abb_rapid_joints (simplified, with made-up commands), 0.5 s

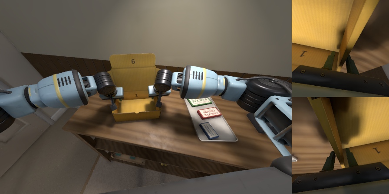R joints 111 30 -92 95 59 -76 71, 608 -123 50, 43 0 -90, 1 100 0, 34. L joints 114 28 -97 92 64 -71 69, 617 117 47, 41 -1 -91, 3 100 0, 34. Torso joints 396. Base. Head -7 46. Camera 199 -10 481, 69 -8 -72, -12 -99 0
T_ROB_R: MoveAbsJ [110.6,29.5,-92.1,95.4,59.4,-75.7,70.7], v10, fine, tool0;
T_ROB_R: g_MoveTo 33.7;
T_ROB_L: MoveAbsJ [114.0,27.9,-96.9,92.1,63.5,-71.3,68.7], v10, fine, tool0;
T_ROB_L: g_MoveTo 33.7;
Set_torso [396.1];
Set_base [0.0,0.0,0.0];
Set_head [-6.8,45.8];

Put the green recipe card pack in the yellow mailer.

T_ROB_R: MoveAbsJ [117.8,37.4,-85.7,101.7,75.5,-89.4,79.0], v300, fine, tool0;
T_ROB_R: g_MoveTo 42.7;
T_ROB_L: MoveAbsJ [122.5,37.3,-89.1,96.3,82.7,-76.7,43.0], v300, fine, tool0;
Set_torso [397.3];
Set_base [-0.2,-0.1,0.0];
